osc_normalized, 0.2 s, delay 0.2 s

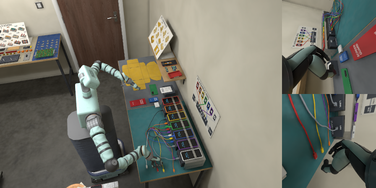R 436 -523 48, -2 -60 -80, 100 -3 0, 12, tips 15 22 91, 14 57 92, 6 37 63. L 486 259 145, 58 12 -81, -43 89 -17, 7, tips 15 -25 90, 15 -54 91, 6 -37 62. Base. Camera 196 -1119 1635, 15 65 -75, 97 -26 -3

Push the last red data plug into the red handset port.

[-0.002, 0.000, -0.037, 0.007, 0.003, -0.011, 0.70, 0.000, 0.000, 0.000, 0.000, 0.000, 0.000, 0.000, 0.000, 0.000, 0.000, 0.000, 0.000, 0.000, 0.000, 0.000, 0.81, 0.000, 0.000, 0.000, 0.000, 0.000, 0.000, 0.000, 0.000, 0.000, 0.000, 0.000, 0.000]
